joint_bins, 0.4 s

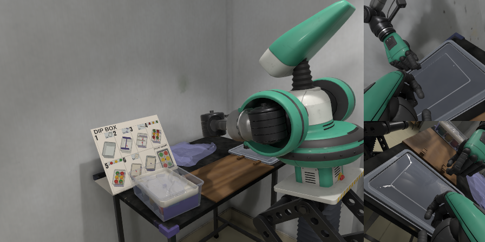R joints 63 75 -72 72 126 -78 -104, 436 -435 793, 0 3 -100, 1 100 3, 11, tips 17 29 106, 18 65 108, 6 43 74, -10 40 67, -22 39 60. L joints 86 -9 -94 63 94 -47 -23, 436 -265 838, 0 -1 -100, 0 100 -1, 11, tips 17 -29 106, 17 -65 108, 7 -43 74, -10 -40 66, -21 -39 59. Torso joints 224. Base. Camera -325 865 1341, 74 -63 -24, -66 -75 -5

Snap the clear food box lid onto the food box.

126 126 128 126 128 130 126 27 128 128 128 128 128 128 128 128 128 128 128 128 128 128 128 128 128 128 127 128 128 128 28 128 128 128 128 128 128 128 128 128 128 128 128 128 128 128 128 128 128 128
